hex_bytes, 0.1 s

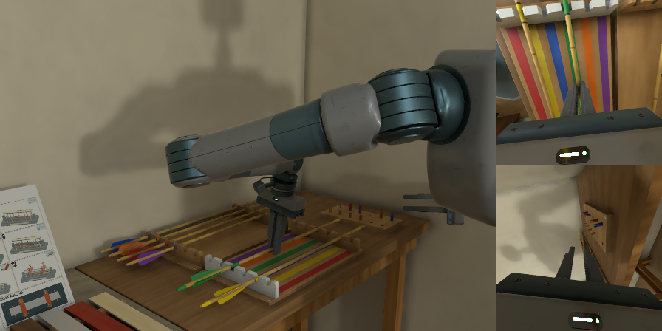R 507 486 1552, -90 12 43, -4 93 -36, 24. L 72 544 1311, -11 99 9, -73 -14 67, 7. Base. Camera 581, 0 23 97, 100 0 0

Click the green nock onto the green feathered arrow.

800800800800800800D0C7FE7FE812800800800FF0800800800
